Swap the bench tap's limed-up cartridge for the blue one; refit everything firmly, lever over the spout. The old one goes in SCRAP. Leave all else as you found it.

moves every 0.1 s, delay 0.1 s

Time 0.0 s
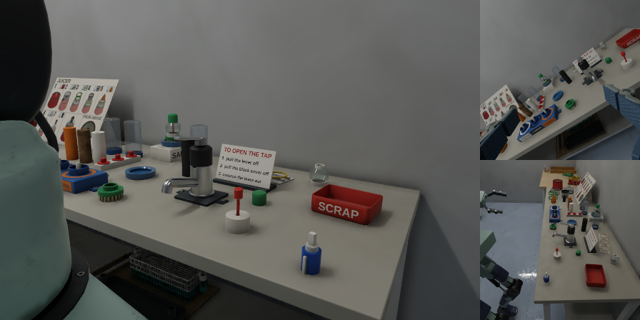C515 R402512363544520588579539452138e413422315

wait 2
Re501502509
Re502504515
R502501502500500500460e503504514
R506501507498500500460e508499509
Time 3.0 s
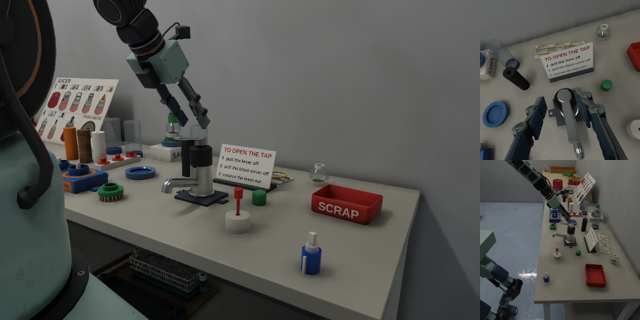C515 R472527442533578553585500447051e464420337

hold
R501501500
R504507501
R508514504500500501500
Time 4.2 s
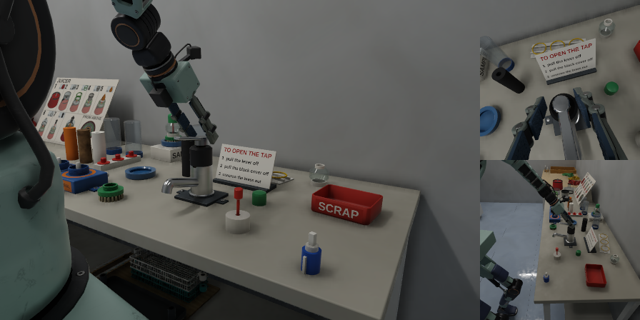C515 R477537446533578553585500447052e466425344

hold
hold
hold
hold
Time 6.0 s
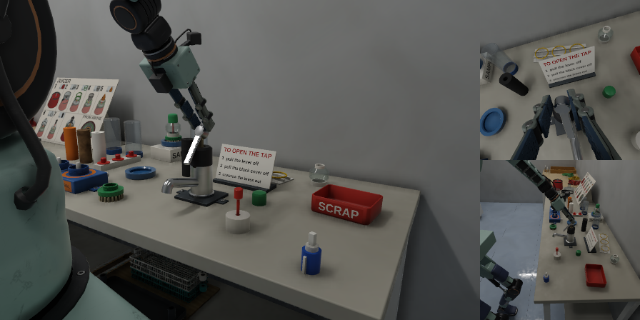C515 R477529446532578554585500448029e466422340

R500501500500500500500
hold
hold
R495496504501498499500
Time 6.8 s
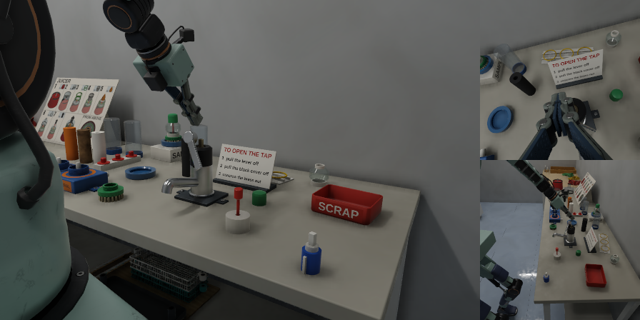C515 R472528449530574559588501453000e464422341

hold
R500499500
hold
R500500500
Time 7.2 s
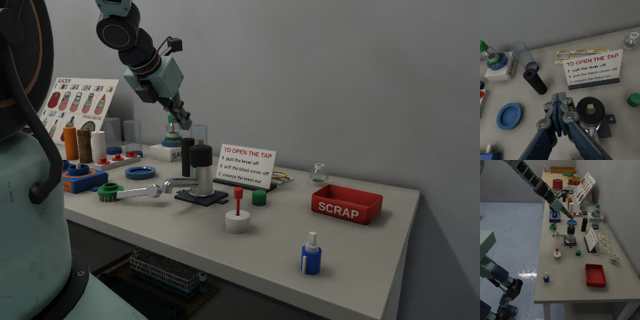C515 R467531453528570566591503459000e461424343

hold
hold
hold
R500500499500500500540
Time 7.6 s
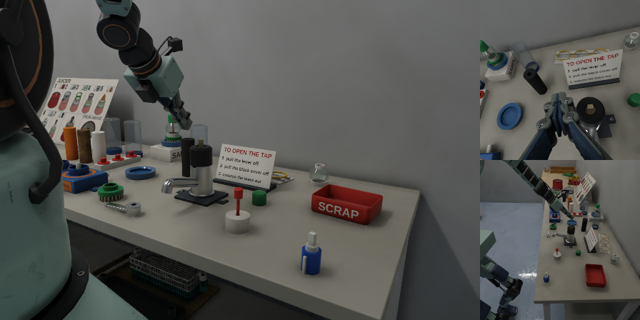C515 R467531453528570566591503459000e461424343

R502498493500501499540
R504497486501501499540
R507496476502501498540
R510498470501502498540
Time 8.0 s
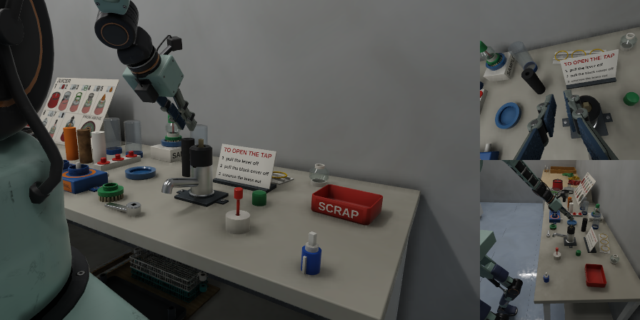C515 R467531451529570565591502458018e460422341

R509505471501502498535
R508513478501502498500
R504516486
R502515494
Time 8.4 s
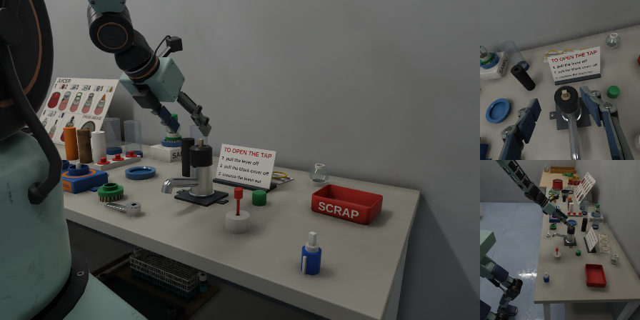C515 R471532438532567567590500456073e460419336

R501509499
hold
R500500499
hold
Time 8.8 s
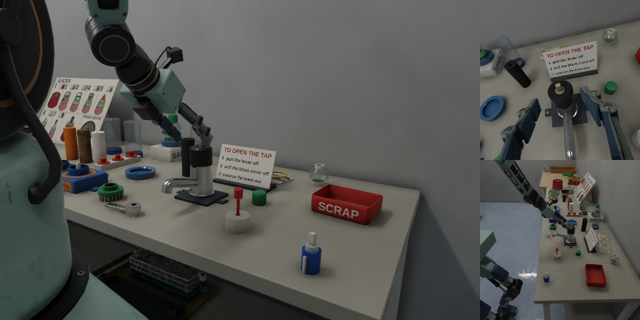C515 R472537436533567566590500455073e461420338

R500501501
R503508506
R507516512
R510521517
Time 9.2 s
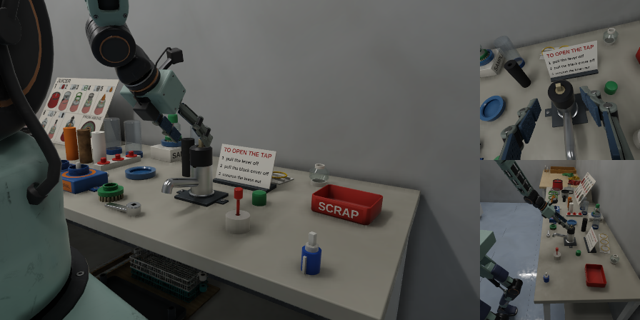C515 R472538437533567566590500455073e461421339

R510523518
R507517513
R504511508
R502504504501500499500
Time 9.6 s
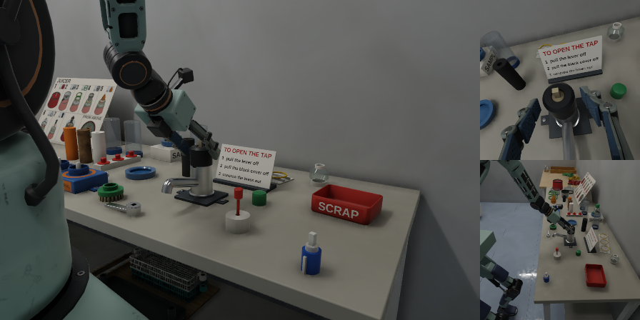C515 R476547444533568566589500455074e464428349

R501502502
hold
R500500500
R500500500500500500468
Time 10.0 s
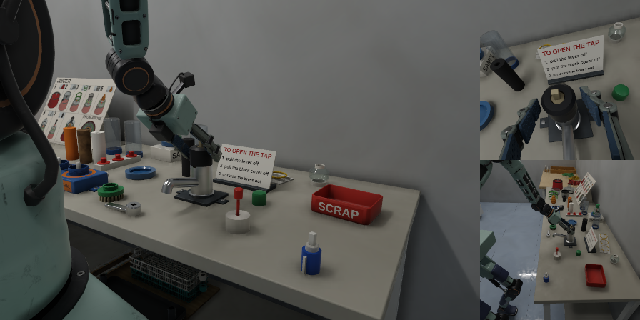C515 R476548445534567567589500455073e464429350

hold
hold
hold
hold
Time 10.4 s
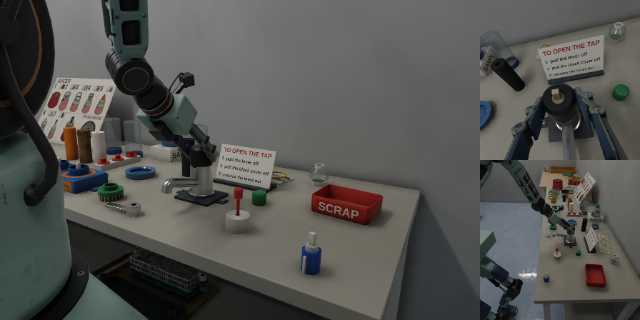C515 R476548445533567567589500455053e464429350

hold
hold
hold
R500495500
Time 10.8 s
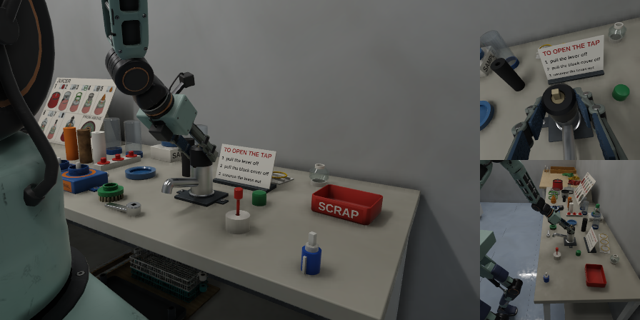C515 R476548445533567567589500455052e464429350

R500490500
R500486500
R499487500
R499479500
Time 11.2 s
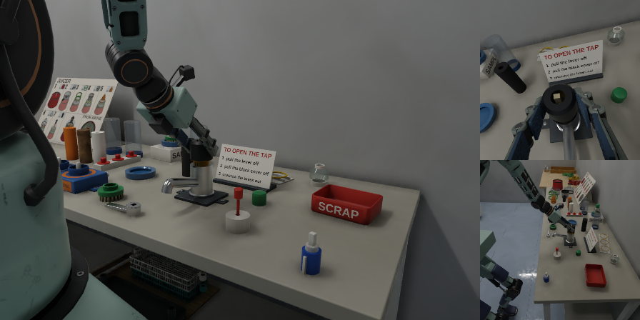C515 R476544445534567567589500455052e464427348

R500472499
R500472500
R499477501
R499488500
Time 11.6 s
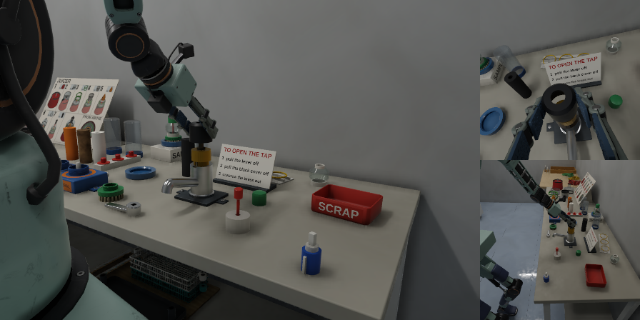C515 R476533445533567567590500455052e462422341

R500497500500500500500
R501500500
hold
hold
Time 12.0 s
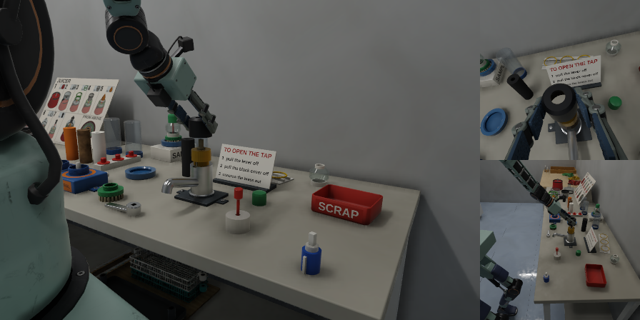C515 R476531445533567567590500455052e461421339

hold
R494496504500499500500
R486493509500497500500
R474500516500494500500
R464511522500492500500
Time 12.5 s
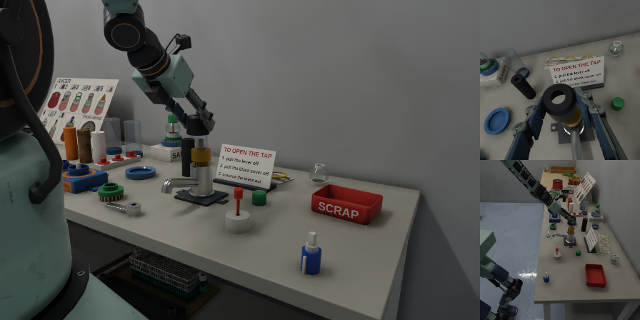C515 R474529447532567567590500457052e461421339

R459520525500491500500
R458524526500490500500
R460529524501490500500
R462535523501491501500
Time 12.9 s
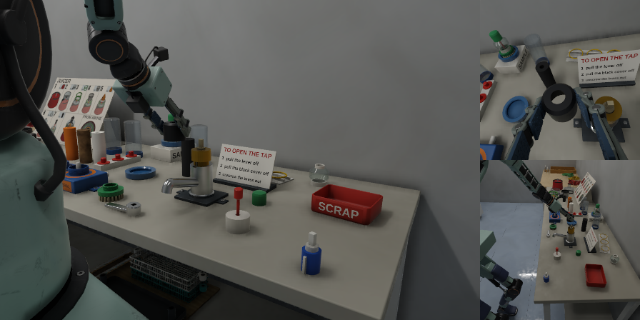C515 R459535455525567570594499467052e457428349

R469540519502493501500
R475546515502494500500
R484546510501495500500
R492541505
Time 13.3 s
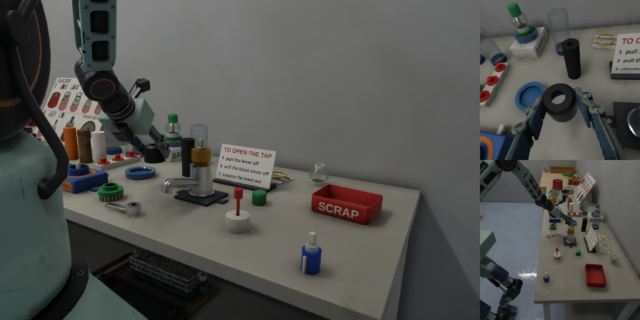C515 R443554465516566573598500480052e455442362

R497531501
R499519500
R500513499
R501510500
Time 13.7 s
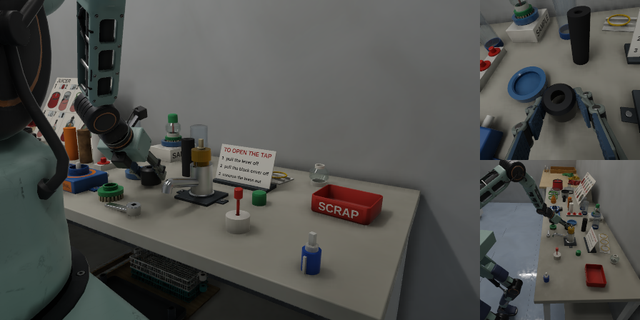C515 R440568467514566574598500482052e456452369

R501506500
hold
hold
R500504499
R500502500500500500522
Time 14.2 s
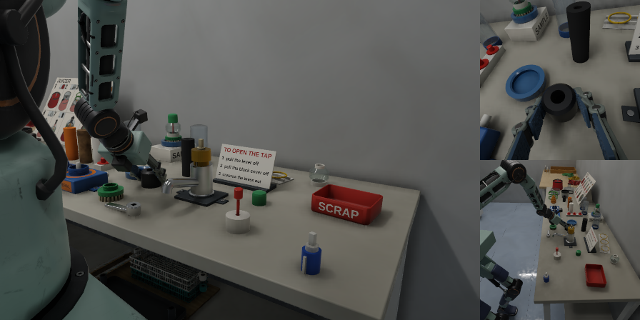C515 R441569467514566574598500482052e456453370

hold
hold
hold
hold
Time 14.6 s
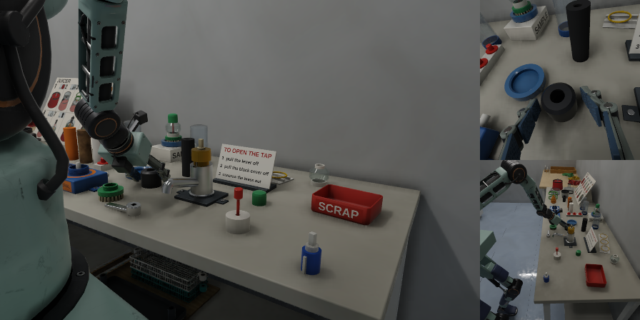C515 R441570467514566574598500482074e456453370

hold
R500498500
R500489500
R501479499
R503469498498500501500
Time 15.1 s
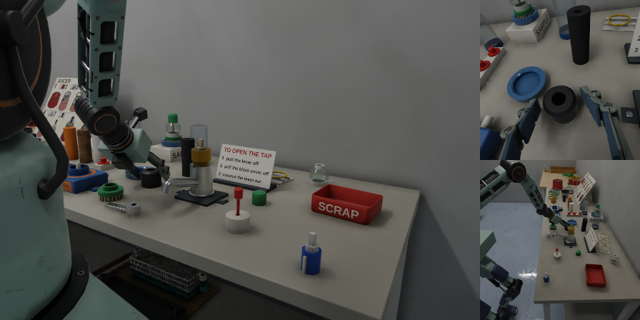C515 R441566467514566574598500482074e456452369

R507464496495501502500
R512467494492502503500
R515473491490502503500e506476481
R517476491489502504500e524483486
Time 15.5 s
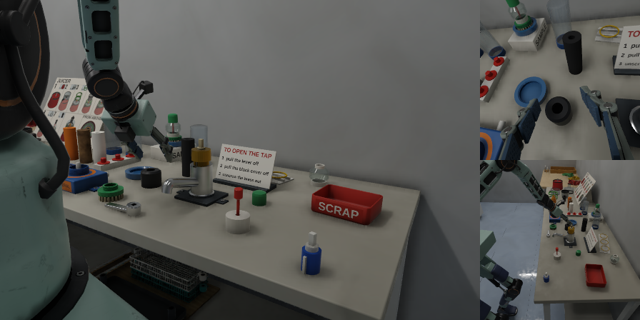C515 R444552465513572568598502480074e454440361

R521476490488503505500e542490488
R522476487486504505500
R524475485483504506500
R526472484481504507500
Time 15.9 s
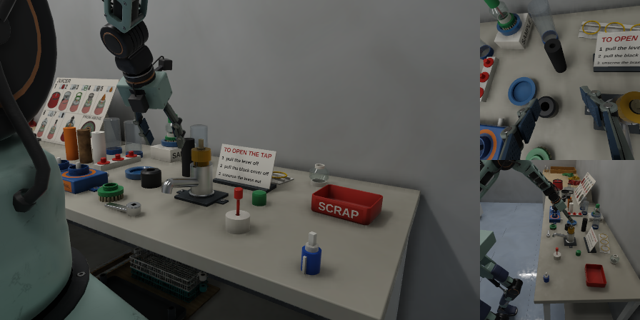C515 R452543461511582556597504476074e469435355

R528473483481504506490
R527475483481504506500
R527479483481505506500
R529483483480505505500
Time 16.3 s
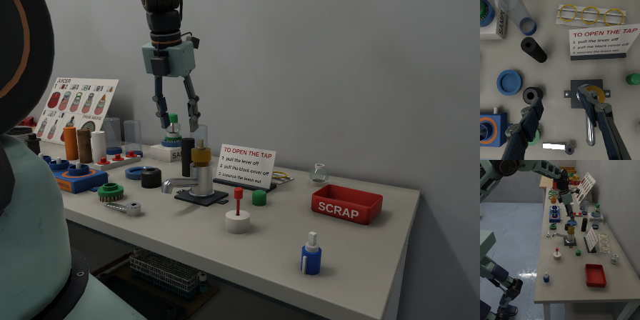C515 R465529453505596528594505468064e483437353

R526493483482505504500
R522506485484504503500
R517517490488503502500
R509522495
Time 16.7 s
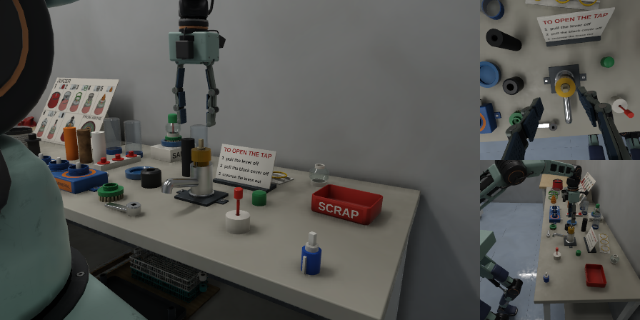C515 R475527447500600506592502461064e488444358

R504518498498501499500
R501508499499501499500
hold
R501500500500500500500
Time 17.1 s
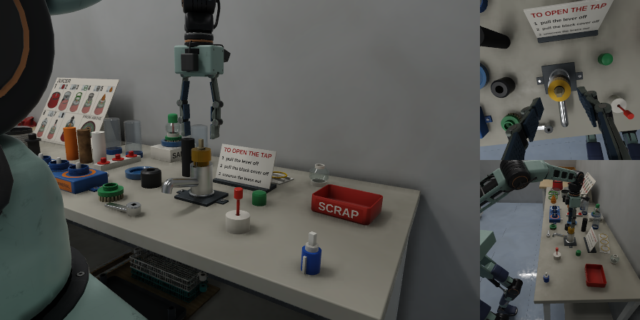C515 R477534446500600500591500459064e488449361

R501499500
R500499500500507500500
R500500500500522500500
R500500500500537500500
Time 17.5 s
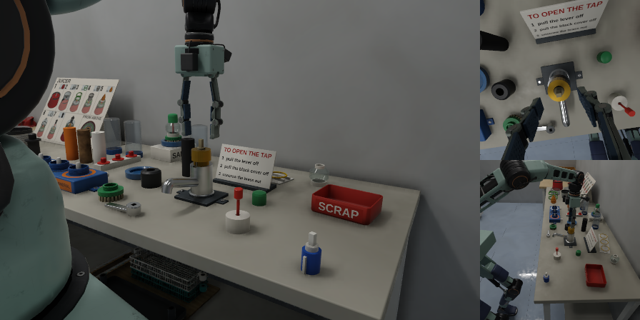C515 R477533446500600500588500452064e488449361

R500500500500548500500
R499500500500552500500
R500500500500555500500
R500500500500556500500
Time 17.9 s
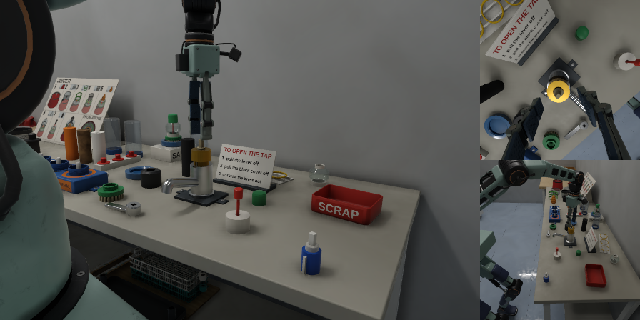C515 R477533446500600500533500406064e485446361

R500499500499555500500
R499499501499555500500
R500500501500556500500
R500500500500555499500
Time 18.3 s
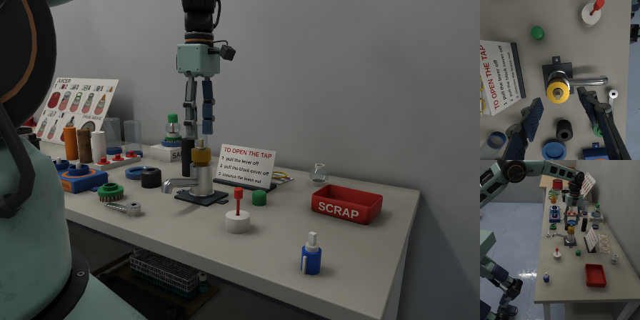C515 R477533446500600500453500412064e480445361

R500500499500555500500
R499500500500555500500
R500500500500556500500
R499500501500555500500
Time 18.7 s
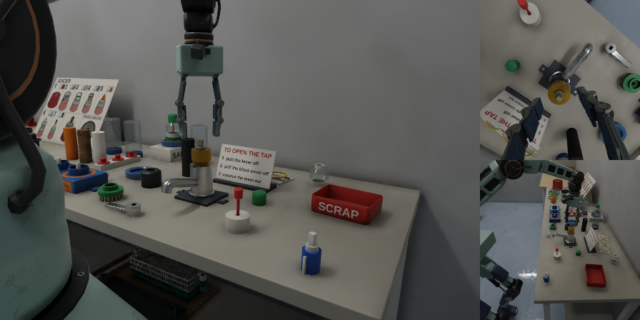C515 R477533446500600500403500477064e475443361

R500500500500555500500
R500500500500555500500
R500500500500555500500
R500499500500556500500
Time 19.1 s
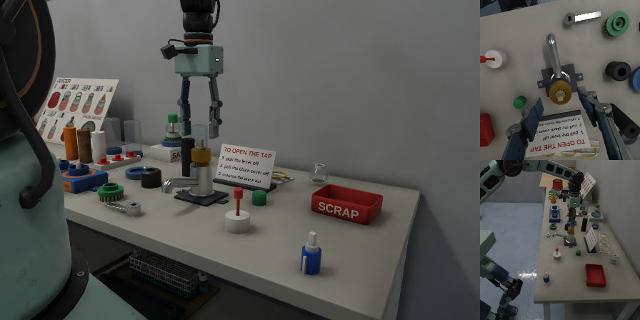C515 R477534446500600500417500555064e470442362

R500499500500556500500
R499500500500555500500
R499500500500555500500
R500500500500555500500
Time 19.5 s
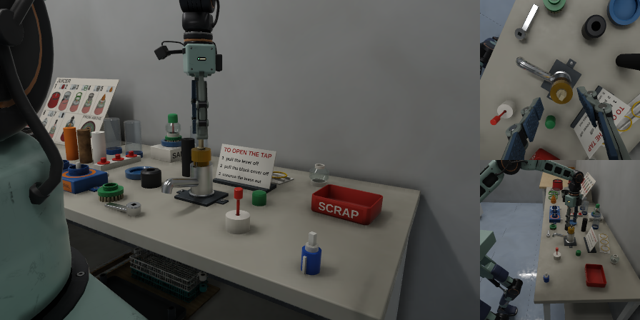C515 R477533446500600500486500599064e465442362

R500500500500555500500
R500500501500556500500
R499500501500556500500
R500500500500555500500
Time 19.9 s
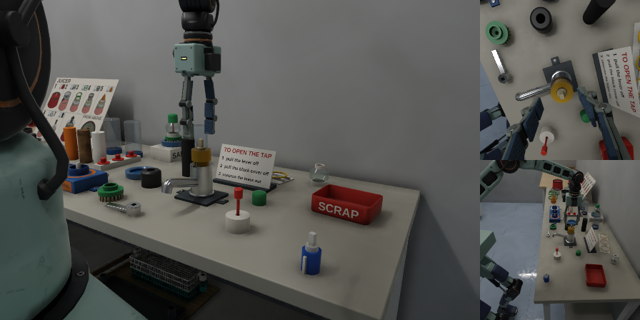C515 R477533446500600500565500576064e460443363

R500500499500554500500
R500500499500551500500
R500500500500545500500
R500500500500533500500
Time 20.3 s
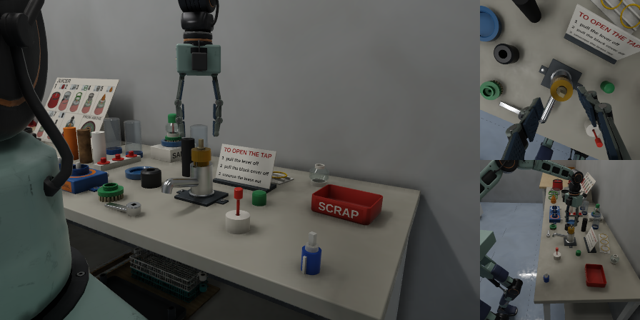C515 R477533446500600500599500516064e455444364

R500500500500516500500
R500501500500504500500
hold
R500500500
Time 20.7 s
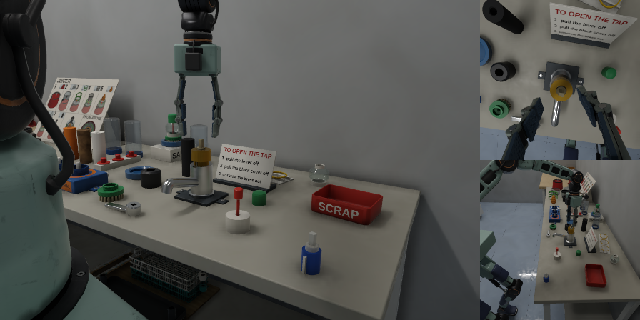C515 R477533446500600500599500486064e453444364

R501504501
R503513502
R503523502
R502527502
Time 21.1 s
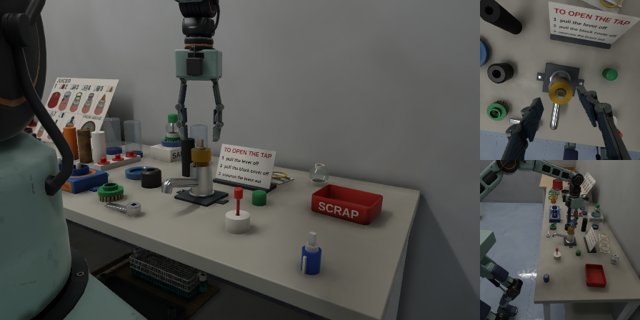C515 R478537447500600500599500486064e454445365

R501525501
R501518500
R500510500
R499504500
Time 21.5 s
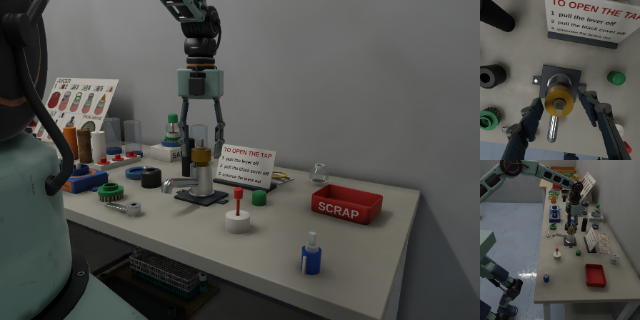C515 R478546447500600500599500486064e454449367

R499502500
hold
R500500500500500500470
hold
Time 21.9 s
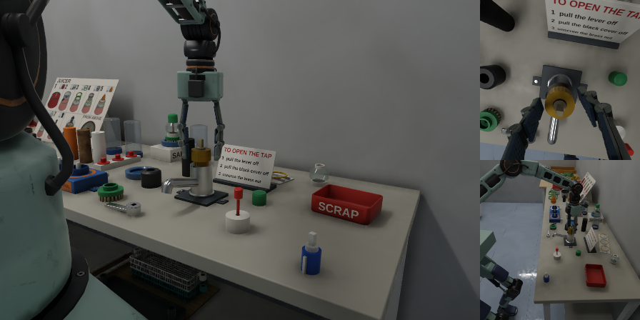C515 R478547447500600500599500486064e454449367

R500500500
hold
hold
hold
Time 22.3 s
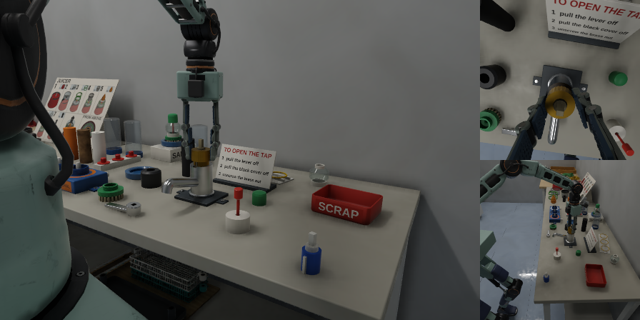C515 R478547447500600500599500486045e454449367

hold
hold
R501500500500485499500
R501500500500469499500
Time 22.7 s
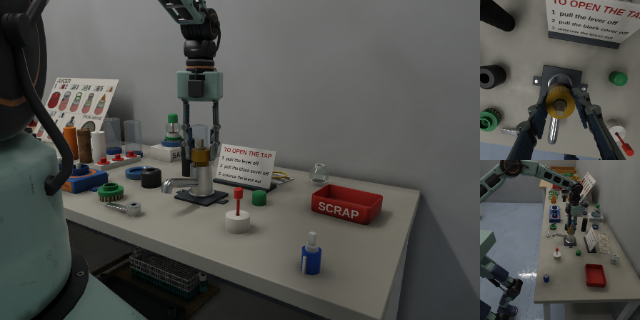C515 R478547447500600500599500486044e454449367

R501500500500458499500
R501500500500452499500
R501500500500447499500
R501500500500447499500
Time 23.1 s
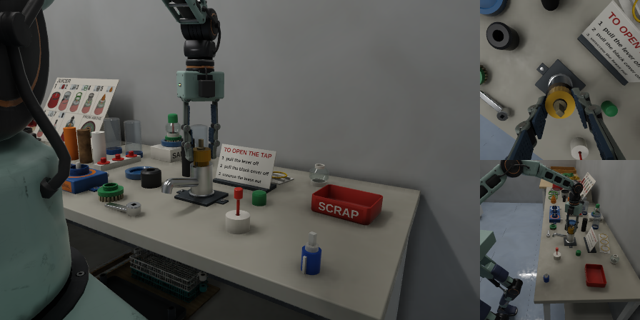C515 R478547447499600500586501552044e457448367

R502500500500447499500
R502500500500447499500
R502500500501446499500
R502500500501446500500
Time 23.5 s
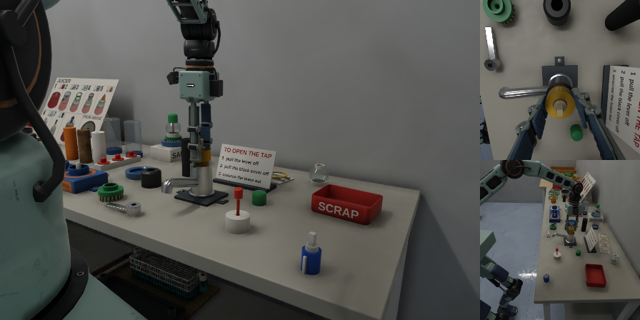C515 R477547447500600499522501598044e462448366

R502501500501446500500
R503501501501447500500
R503501501500448500500
R503501501500448500500
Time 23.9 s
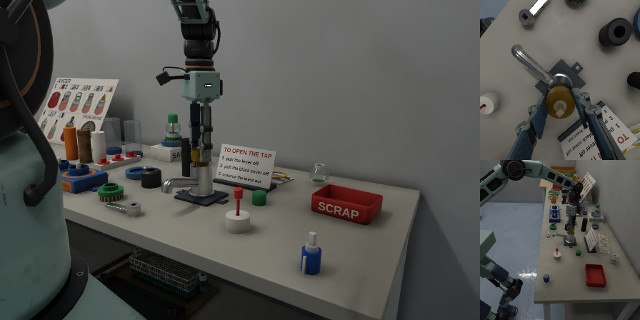C515 R477547447500600499445500584044e467447366

R503501501500447500500
R503501501500448500500
R503501501500447500500
R503501501500448500500
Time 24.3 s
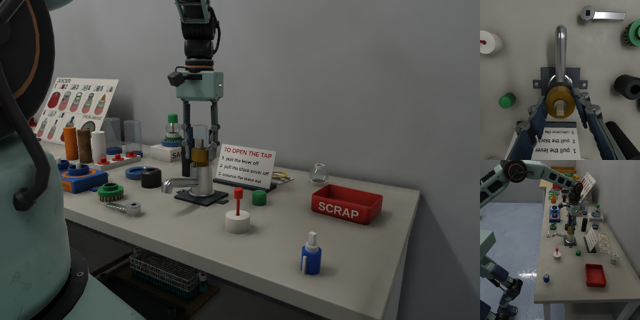C515 R477547447500600500404500528044e472447365

R502501501500448500500
R502501501500447500500
R502501501500447500500
R502501501500447500500
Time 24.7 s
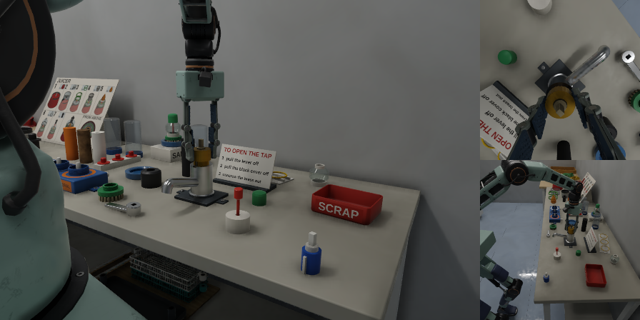C515 R478547447500600500419500442044e478448364

R502501501500448500500
R502501500500447500500
R502501500500447500500
R502501500499446500500
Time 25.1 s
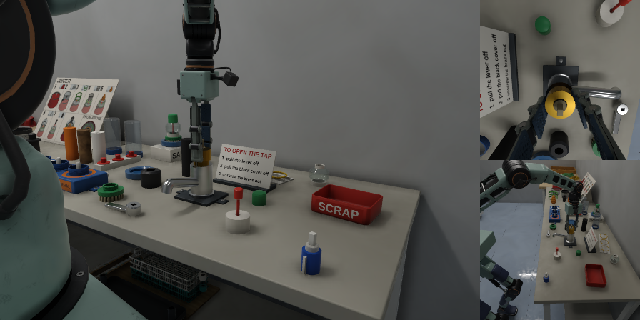C515 R478547447500600500484500401044e482450364

R502502500499446500500
R502502499499447500500
R502502499499447500500
R502502499499447500500
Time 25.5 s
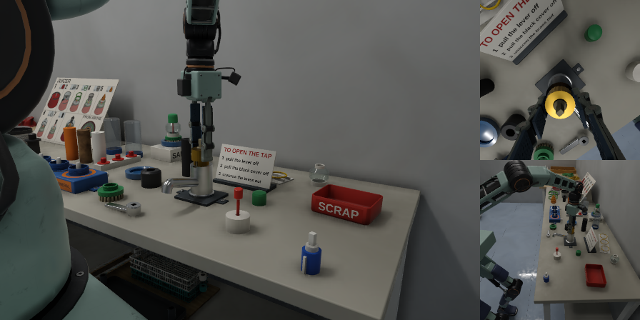C515 R477547447500600501552500415044e487452364

R502502499499447500500e514511500
R503502498499448500500
R503502498499455500500
R503502498499464500500
